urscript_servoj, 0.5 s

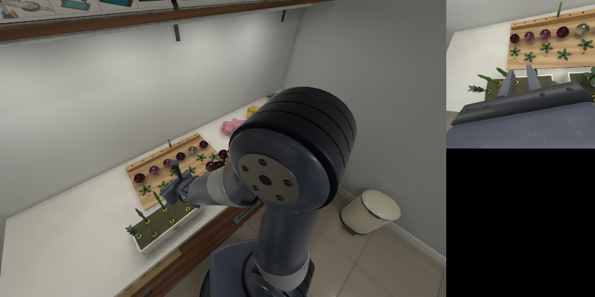R joints -45 19 124 -1 -13 0, 368 313 224, 53 54 -65, 71 -70 0, 27. Torso joints 548. Base. Camera 20 145 774, 69 -8 -72, -11 -99 0
servoj([-0.7897, 0.3377, 2.1631, -0.0152, -0.2255, 0.0086])
rq_move(193)
set_torso([0.548])
set_base([0.000, 0.000, 0.0000])

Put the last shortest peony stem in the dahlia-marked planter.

servoj([-0.6557, 0.5585, 1.8499, 0.0060, -0.1345, -0.0073])
